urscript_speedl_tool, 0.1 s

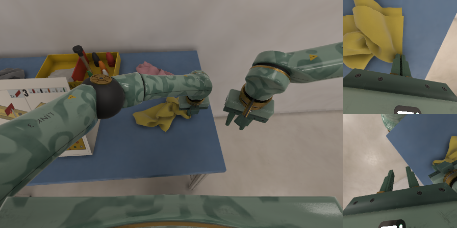R 203 432 242, 0 100 -1, -93 1 36, 33. L 82 570 374, -2 99 14, 100 1 6, 3. Base. Head 0 57. Camera 593, 0 84 54, 100 0 0

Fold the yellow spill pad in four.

speedl(in_tool([0.000, 0.000, 0.000, 0.00, 0.00, 0.00]), a=5) # right
rq_move(179) # right
speedl(in_tool([-0.004, 0.000, -0.006, 0.00, 0.00, 0.00]), a=5) # left
rq_move(189) # left
set_base([0.000, 0.000, 0.00])
set_head([0.00, 0.00])
